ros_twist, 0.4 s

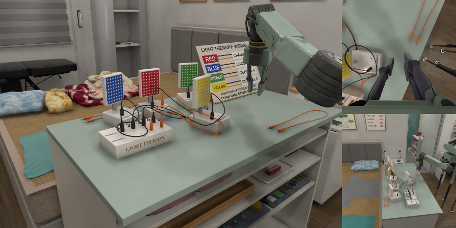R 691 101 1014, 6 -17 -98, -94 -33 0, 26. Base. Camera 135 907 1272, 74 -57 -36, -61 -80 1

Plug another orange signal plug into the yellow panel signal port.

twist: {linear: {x: -0.058, y: -0.177, z: -0.126}, angular: {x: 0.45, y: 0.08, z: -0.56}}
gripper: {position: 0.026}
cmd_vel: {linear: {x: 0.000, y: 0.000}, angular: {z: 0.000}}
